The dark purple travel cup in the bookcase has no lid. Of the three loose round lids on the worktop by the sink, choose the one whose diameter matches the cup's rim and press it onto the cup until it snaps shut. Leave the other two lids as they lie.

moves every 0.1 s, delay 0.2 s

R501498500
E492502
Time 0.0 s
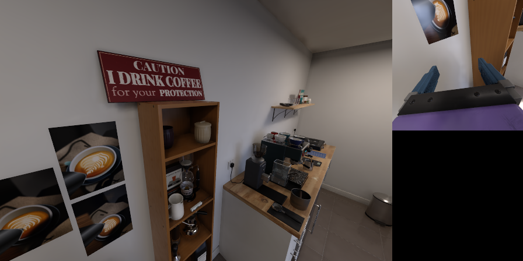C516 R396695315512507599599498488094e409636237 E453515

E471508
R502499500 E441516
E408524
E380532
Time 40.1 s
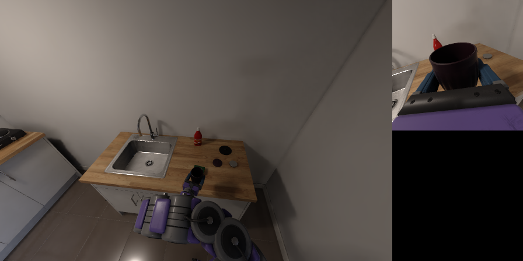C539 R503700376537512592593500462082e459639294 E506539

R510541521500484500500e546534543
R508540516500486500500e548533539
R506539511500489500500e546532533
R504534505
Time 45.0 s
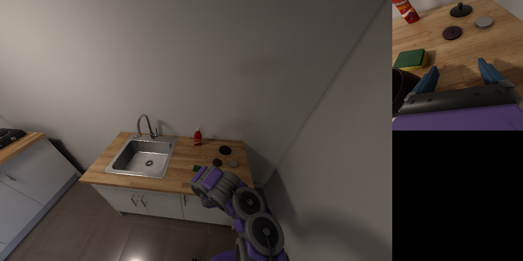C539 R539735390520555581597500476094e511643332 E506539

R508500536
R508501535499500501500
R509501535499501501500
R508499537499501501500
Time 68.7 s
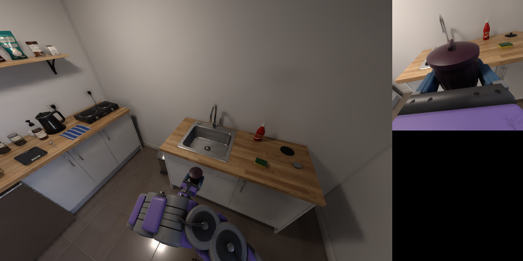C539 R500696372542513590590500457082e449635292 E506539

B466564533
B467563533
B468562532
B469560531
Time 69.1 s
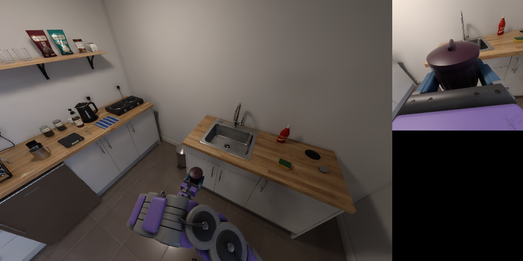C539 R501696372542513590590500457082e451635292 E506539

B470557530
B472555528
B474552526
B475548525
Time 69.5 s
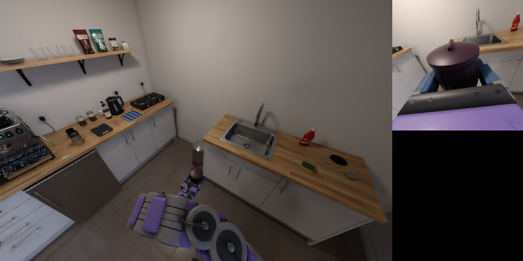C539 R501696372542513590590500457082e456635295 E506539

B477545523
B479541521
B481537519
B484532517
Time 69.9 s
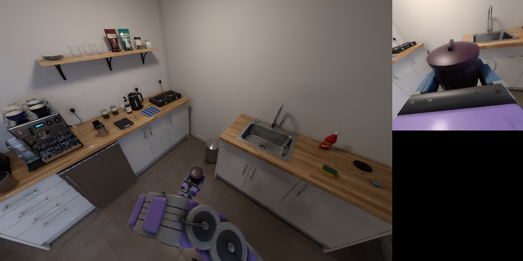C539 R502695372542512590590500457082e454635293 E506539

B486528515
B489523512
B491518509
B493513507
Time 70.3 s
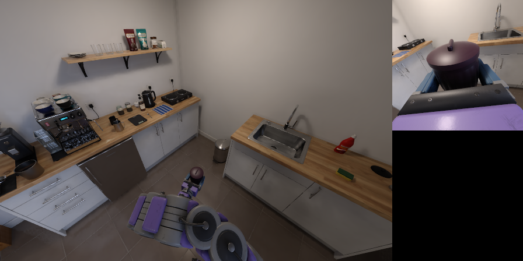C539 R502696372542513590590500457082e455635294 E506539

B496508504
hold
B501503502
B503508505
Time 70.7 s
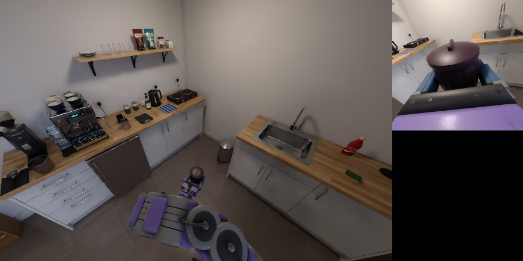C539 R503695372542512590590500457082e457635295 E506539

B505514509
B507520513
B509525517
B510530520
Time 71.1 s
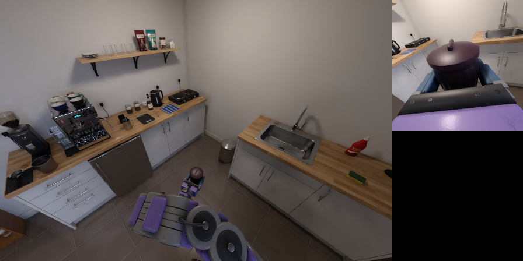C539 R499696373542513590590500457082e450636295 E506539

B511534523
B513538526
B515543529
B516547532
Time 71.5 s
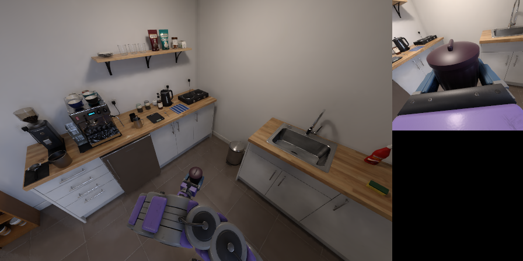C539 R499696372542513590591500457082e450636295 E506539

B517552535
B517555537
B518559539
B520561541
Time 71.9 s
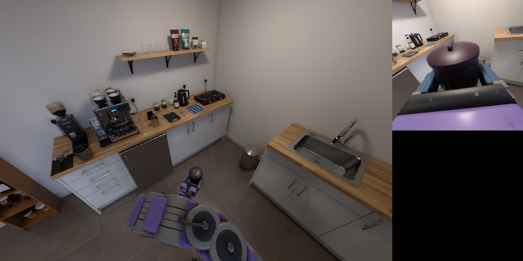C539 R499696372542513590590500457082e453636295 E506539

B521564544
B521567545
B521569546
B521569546
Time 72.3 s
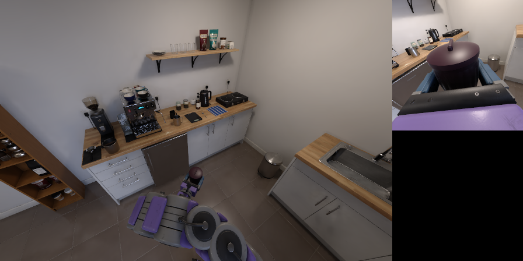C539 R499696372542513590591500457082e453636295 E506539

B522570547
B522570547
B522570547
B522570547
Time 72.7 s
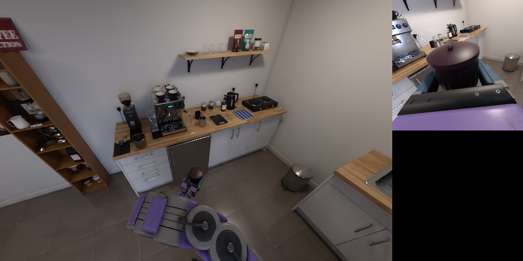C539 R500696372542513590590500457082e454636295 E506539

B521569546
B521567545
B521565544
B520564543
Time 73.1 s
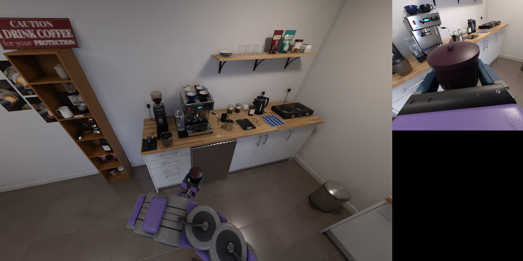C539 R500696372542513590590500457082e454635294 E506539

B519562541
B518558539
B518555537
B517551535
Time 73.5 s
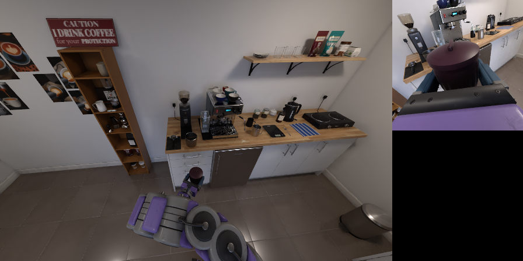C539 R501696372542513590590500457082e451635294 E506539

B515547532
B514543529
B513538526
B511534523
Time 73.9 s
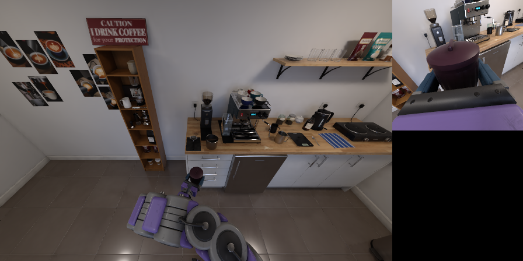C539 R502696372542513590590500457082e453635294 E506539

B510529519
B508524516
B506518513
B505513509
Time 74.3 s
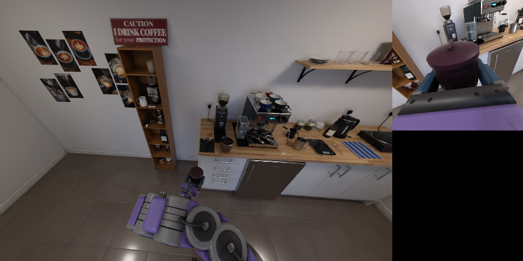C539 R502696372542513590590500457082e457635294 E506539

R502498498 B503507505
B501503502
B502503500
B507506500
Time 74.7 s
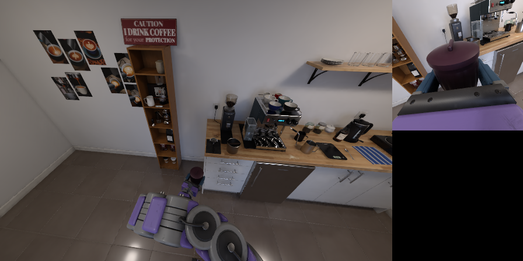C539 R503696372542513590590500457082e457635294 E506539

B511511500
B515515500
B519519500
B524523500
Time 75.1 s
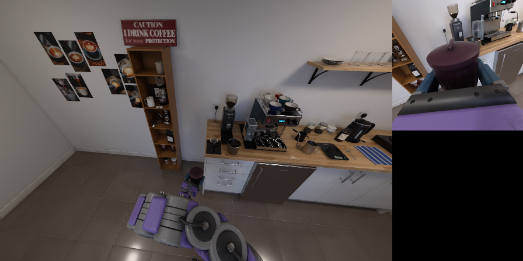C539 R500696372542513590590500457082e453636295 E506539

B527526500
B531529500
B534533500
B537536500
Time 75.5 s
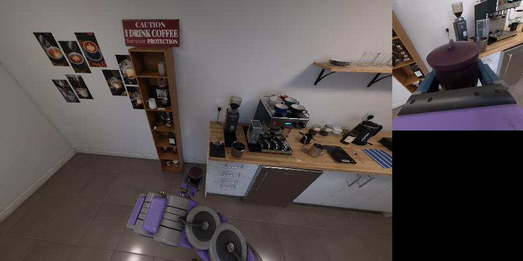C539 R500696372542513590591500457082e453636295 E506539

B540538500
B543541501
B546544501
B547546500
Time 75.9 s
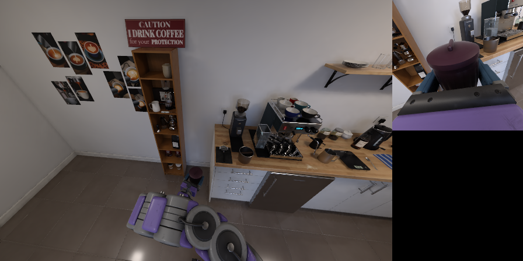C539 R500696373542513590590500457082e451636298 E506539

B549547500
B551549500
B552550500
B553551500
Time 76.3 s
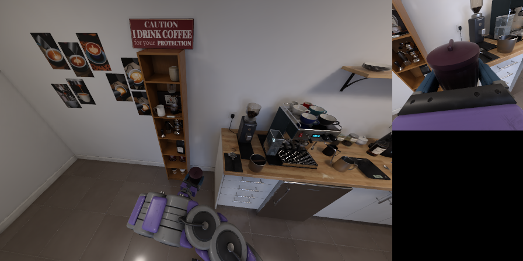C539 R500696373542513590590500457082e454636295 E506539

B552551501
B553551501
B553551500
B552550500
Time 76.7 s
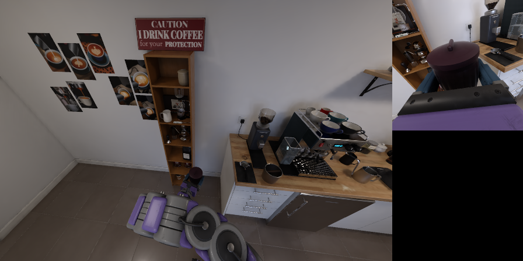C539 R500696372542513590590500457082e454635295 E506539

B551549500
B550548501
B548547501
B546545500
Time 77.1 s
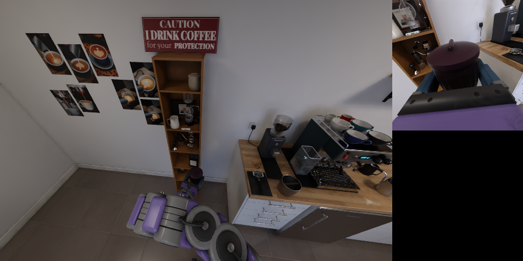C539 R501696372542513590590500457082e455635295 E506539

B544542500
B542540500
B539537500
B535534500
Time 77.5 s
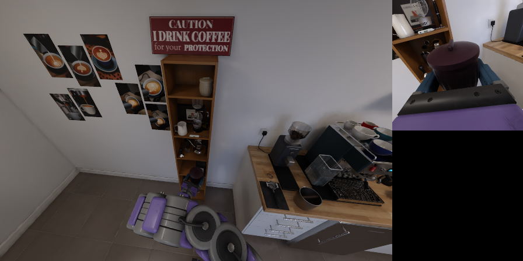C539 R501696372542513590590500457082e456635294 E506539

B532532501
B529528501
B525524500
B521520500
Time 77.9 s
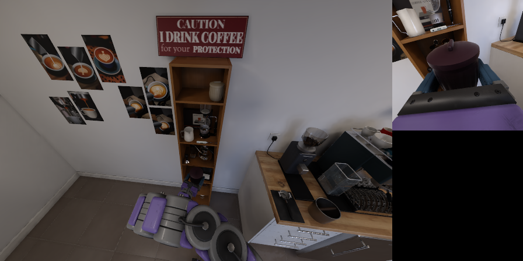C539 R501696372542513590590500457082e456635294 E506539

B518517500
B514513500
B509509500
hold
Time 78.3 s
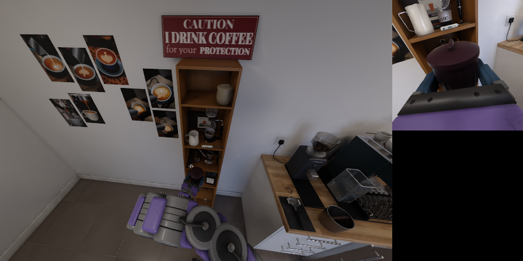C539 R502696372542513590590500457082e456635295 E506539

hold
hold
hold
hold
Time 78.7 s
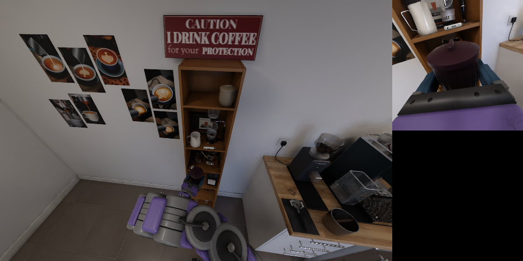C539 R502695372542513590590500457082e457635294 E506539

hold
R500490501
R500480503500499500500
R500467505500498500500
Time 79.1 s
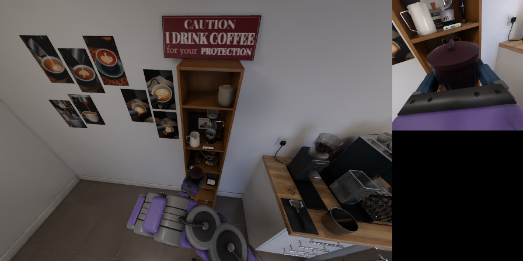C539 R501696372542513590590500457082e455635295 E506539

R500455508501498500500
R499448510501498500500
R500446511500497500500
R500444511501497500500
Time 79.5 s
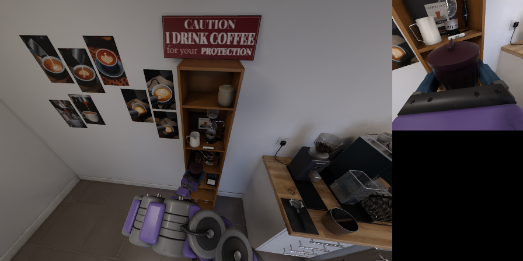C539 R501680376539513591592500460082e456621290 E506539

R500445510501498500500
R499445510500497500500
R500444510501497500500
R501445510501497500500
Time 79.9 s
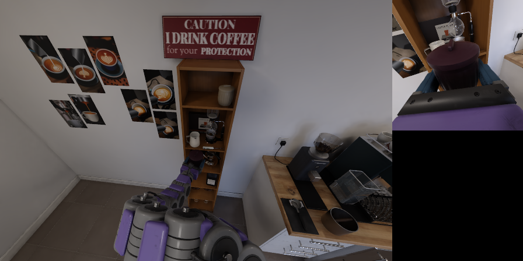C539 R500657381535513593593500464082e461604284 E506539

R501445511501497499500e516458499
R501445510501497500500e516457499
R501444510501497500500e519455500
R499444510500496500500e523451503
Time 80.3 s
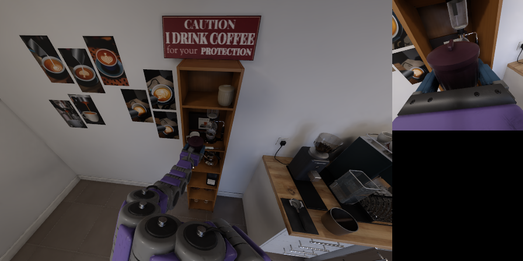C539 R499634387531513594595500468082e467586281 E506539

R499445511500496500500e525451504
R500445511501497500500e525456503
R500445510501497500500e522463500
R501446510501497500500e520468498
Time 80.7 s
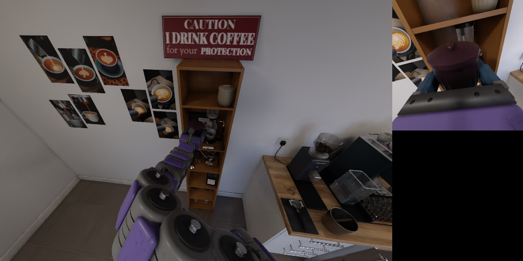C539 R499610392527513595596499473082e478565282 E506539

R500446511501497500500e517473499
R502454516501497500500
R502464524501497500500
R506478534500498500500
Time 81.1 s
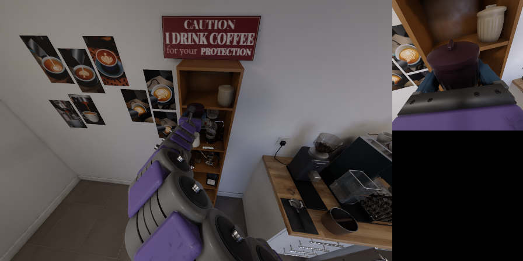C539 R498587398523512596597500476082e487552283 E506539

R508489543
R510497547
R510499548
R510501547
